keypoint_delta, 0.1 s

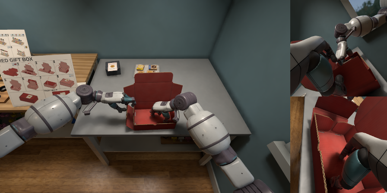R 88 725 470, 0 100 1, -85 0 53, 38, tips 22 18 153, 21 98 155, 8 54 93. L -87 621 471, 62 78 3, -78 62 -3, 26, tips 24 -26 133, 25 -91 135, 8 -54 93. Base. Head 0 48. Camera 748, 0 74 67, 100 0 0

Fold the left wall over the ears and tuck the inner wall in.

R499512501507499495499501500t499499500i500508500m500501500 L470522501488506497498503498t500500500i500500501m500500499
